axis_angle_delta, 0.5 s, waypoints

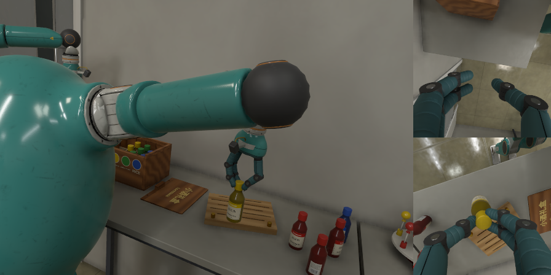R 251 -435 207, 3 8 -100, 25 96 9, 11, tips 0 -15 145, 12 13 147, -12 13 147. L 393 331 270, 0 -1 -100, -99 -12 0, 28, tips 0 23 145, 12 -22 147, -12 -22 146. Base. Camera -456 -618 541, 88 37 -29, 42 -90 12

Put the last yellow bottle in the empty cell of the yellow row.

right position: 4.4 11.9 2.0; rotation: 1.00 -0.07 -0.03 0.4; gripper: 0.0; thumb: 0.0 1.6 -0.7; index: 0.0 -1.2 -0.5; middle: 0.0 -1.2 -0.5
left position: 0.0 -0.1 0.1; rotation: -0.35 -0.09 -0.93 0.9; gripper: 2.8; thumb: 0.0 -0.2 0.0; index: 0.0 0.0 0.0; middle: 0.0 0.1 0.0
base: 0.0 0.0 0.0
